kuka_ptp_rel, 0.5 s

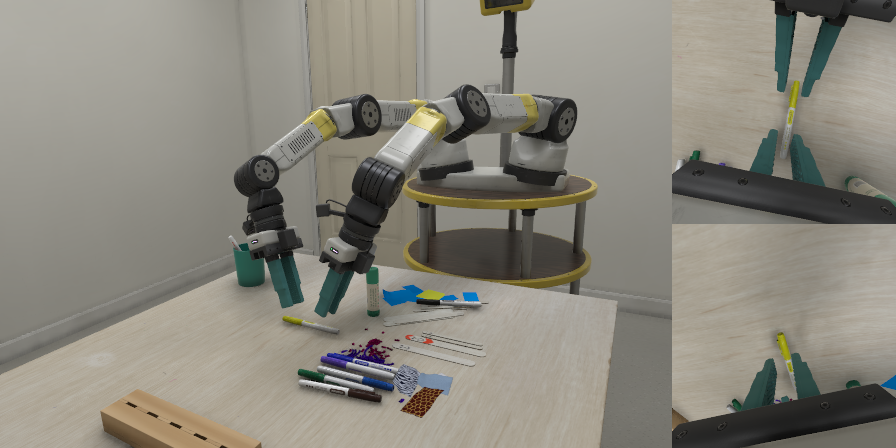R joints 10 78 -2 34 17 64 73, 834 -187 52, 12 36 -92, -99 3 -12, 24. L joints -22 84 -37 36 55 58 78, 834 -103 51, 17 -37 -92, -98 3 -19, 21. Camera 1534 377 424, -82 -52 -24, -53 85 -5

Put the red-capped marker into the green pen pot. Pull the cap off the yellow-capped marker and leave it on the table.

R: PTP_REL {A1 0.03, A2 -0.19, A3 0.21, A4 0.52, A5 0.23, A6 -0.32, A7 -0.08}
L: PTP_REL {A1 0.24, A2 0.40, A3 0.01, A4 -1.01, A5 -0.08, A6 0.57, A7 0.54}
